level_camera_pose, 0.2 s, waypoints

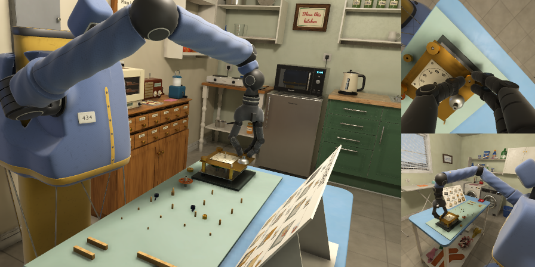R 194 368 1146, -1 100 0, 97 1 23, 11, tips 0 -17 176, 15 16 178, -15 17 178. Base. Camera 472, 2 26 96, 100 -8 0
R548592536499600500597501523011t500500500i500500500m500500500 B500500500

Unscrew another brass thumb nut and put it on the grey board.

R549592536500600501579500561000t500509497i500496499m500496499
